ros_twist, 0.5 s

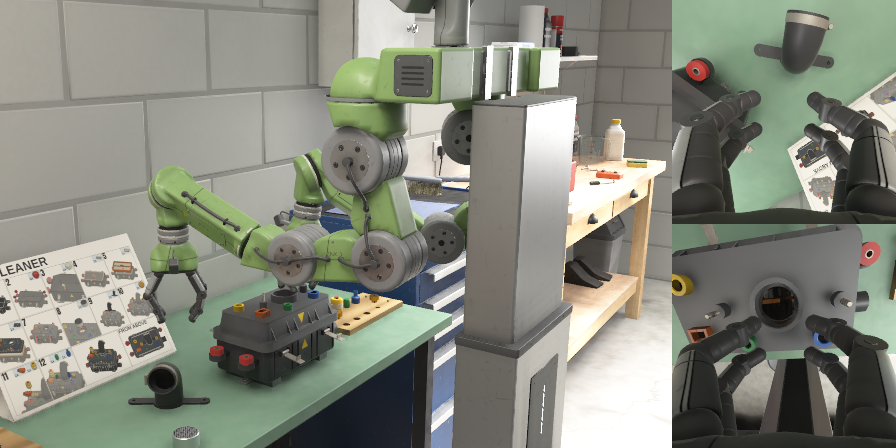R 398 -30 970, 11 8 -99, -9 -99 -9, 42, tips 19 -29 146, 18 29 146, -18 29 146, -18 -28 146. L 502 231 956, 2 -2 -100, 72 69 0, 44, tips 18 29 147, 18 -30 147, -18 -31 147, -18 30 147. Base. Camera -584 1255 1480, 55 -80 -23, -82 -57 1

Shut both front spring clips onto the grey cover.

right_twist: {linear: {x: -0.070, y: -0.019, z: 0.000}, angular: {x: 0.31, y: -0.01, z: -1.29}}
right_gripper: {position: 0.027}
right_thumb: {thumb_x: 0.000, thumb_y: 0.013, thumb_z: 0.000}
right_index: {index_x: 0.000, index_y: -0.011, index_z: 0.000}
right_middle: {middle_x: 0.000, middle_y: -0.011, middle_z: 0.000}
right_ring: {ring_x: 0.000, ring_y: 0.012, ring_z: 0.000}
left_twist: {linear: {x: -0.065, y: -0.128, z: 0.034}, angular: {x: -0.09, y: -0.09, z: 0.38}}
left_gripper: {position: 0.024}
left_thumb: {thumb_x: 0.000, thumb_y: -0.016, thumb_z: 0.000}
left_index: {index_x: 0.000, index_y: 0.017, index_z: 0.000}
left_middle: {middle_x: 0.000, middle_y: 0.017, middle_z: 0.000}
left_ring: {ring_x: 0.000, ring_y: -0.018, ring_z: 0.000}
cmd_vel: {linear: {x: 0.000, y: 0.000}, angular: {z: 0.000}}
